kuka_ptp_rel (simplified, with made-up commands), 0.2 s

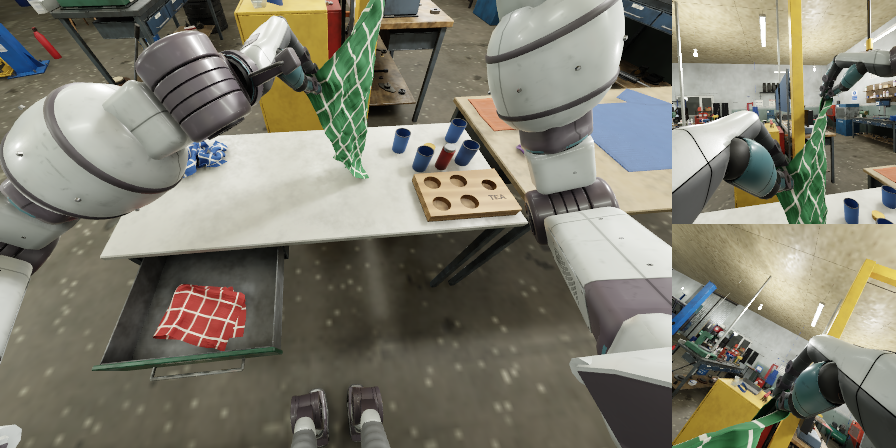R joints 75 36 -21 114 33 -61 25, 825 -177 1375, 74 24 -63, 60 19 77, 0, tips 21 55 153, 33 65 154, 5 63 156. L joints 82 43 -54 137 20 -74 91, 651 -5 1233, 48 -54 -69, -86 -12 -50, 0, tips 22 -50 154, 29 -65 156, 6 -62 154. Torso joints 491. Base. Camera 179 -6 1444, 55 -5 -84, -9 -100 0

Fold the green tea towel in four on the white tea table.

R: PTP_REL {A1 0.78, A2 -0.44, A3 -0.12, A4 -0.71, A5 -2.03, A6 -1.18, A7 0.81}
R: GRIP(0.1)
L: PTP_REL {A1 5.59, A2 -0.91, A3 -0.86, A4 0.35, A5 3.99, A6 -4.40, A7 -3.33}
